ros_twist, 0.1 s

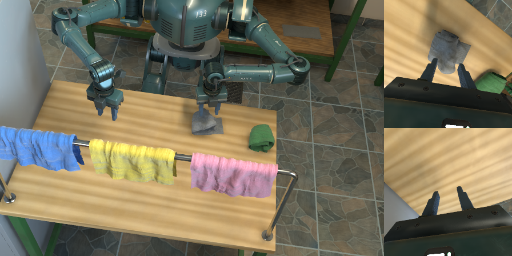R 532 -205 1004, 0 0 -100, 25 97 0, 43. L 370 140 899, 1 1 -100, -27 96 1, 50. Base. Camera 1476 117 2210, -61 -2 -79, -12 99 7

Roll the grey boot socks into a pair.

right_twist: {linear: {x: 0.000, y: 0.000, z: 0.000}, angular: {x: 0.00, y: 0.00, z: 0.00}}
right_gripper: {position: 0.043}
left_twist: {linear: {x: 0.028, y: -0.110, z: -0.008}, angular: {x: 0.59, y: 0.15, z: -0.26}}
left_gripper: {position: 0.055}
cmd_vel: {linear: {x: 0.000, y: 0.000}, angular: {z: 0.00}}
